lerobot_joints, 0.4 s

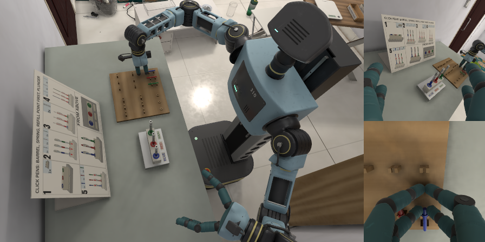R joints 66 65 -64 100 -97 99 -57, 458 -332 29, -7 0 -100, 0 -100 0, 0, tips 18 -7 131, 19 8 132, -19 10 132, -19 -10 132. L joints 21 45 37 117 -77 93 -92, 434 320 307, 61 -73 -30, -66 -68 32, 112, tips 19 66 131, 19 -66 131, -19 -66 131, -19 66 131. Torso joints 540. Base. Camera 556 362 875, -23 -41 -88, -96 27 12
{"right_j1.pos": 66.3, "right_j2.pos": 64.9, "right_j3.pos": -64.1, "right_j4.pos": 100.5, "right_j5.pos": -96.7, "right_j6.pos": 99.3, "right_j7.pos": -56.8, "right_grip.pos": 0, "right_thumb_x.pos": 18.4, "right_thumb_y.pos": -6.7, "right_thumb_z.pos": 131.3, "right_index_x.pos": 18.6, "right_index_y.pos": 7.9, "right_index_z.pos": 131.5, "right_middle_x.pos": -18.6, "right_middle_y.pos": 10.5, "right_middle_z.pos": 132.0, "right_ring_x.pos": -18.6, "right_ring_y.pos": -9.7, "right_ring_z.pos": 132.1, "left_j1.pos": 20.6, "left_j2.pos": 44.9, "left_j3.pos": 36.9, "left_j4.pos": 117.3, "left_j5.pos": -77.5, "left_j6.pos": 93.1, "left_j7.pos": -91.5, "left_grip.pos": 100, "left_thumb_x.pos": 18.6, "left_thumb_y.pos": 66.1, "left_thumb_z.pos": 131.0, "left_index_x.pos": 18.6, "left_index_y.pos": -66.1, "left_index_z.pos": 131.0, "left_middle_x.pos": -18.6, "left_middle_y.pos": -66.1, "left_middle_z.pos": 131.0, "left_ring_x.pos": -18.6, "left_ring_y.pos": 66.1, "left_ring_z.pos": 131.0, "t1.pos": 539.9, "forward.pos": 0.0, "left.pos": 0.0, "turn_left.pos": 0.0}

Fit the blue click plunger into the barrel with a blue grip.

{"right_j1.pos": 69.5, "right_j2.pos": 64.0, "right_j3.pos": -61.7, "right_j4.pos": 102.5, "right_j5.pos": -94.2, "right_j6.pos": 102.6, "right_j7.pos": -55.0, "right_grip.pos": 0, "right_thumb_x.pos": 18.4, "right_thumb_y.pos": -5.3, "right_thumb_z.pos": 131.0, "right_index_x.pos": 18.6, "right_index_y.pos": 3.9, "right_index_z.pos": 129.3, "right_middle_x.pos": -18.6, "right_middle_y.pos": 3.5, "right_middle_z.pos": 129.2, "right_ring_x.pos": -18.6, "right_ring_y.pos": -2.5, "right_ring_z.pos": 129.4, "left_j1.pos": 20.5, "left_j2.pos": 44.9, "left_j3.pos": 37.0, "left_j4.pos": 117.3, "left_j5.pos": -77.5, "left_j6.pos": 93.1, "left_j7.pos": -91.5, "left_grip.pos": 100, "left_thumb_x.pos": 18.6, "left_thumb_y.pos": 66.1, "left_thumb_z.pos": 131.0, "left_index_x.pos": 18.6, "left_index_y.pos": -66.2, "left_index_z.pos": 131.0, "left_middle_x.pos": -18.6, "left_middle_y.pos": -66.2, "left_middle_z.pos": 131.0, "left_ring_x.pos": -18.6, "left_ring_y.pos": 66.2, "left_ring_z.pos": 131.0, "t1.pos": 540.0, "forward.pos": 0.0, "left.pos": 0.0, "turn_left.pos": 0.0}
